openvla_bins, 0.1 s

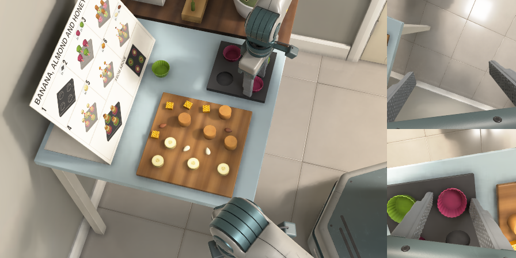R 171 -132 1491, 3 45 89, -53 76 -37, 64. L 75 264 1037, 2 45 89, 27 86 -44, 128. Base. Camera 1307, -2 -45 -89

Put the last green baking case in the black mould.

128 125 122 128 128 128 128 128 128 128 128 128 128 255 128 128 128
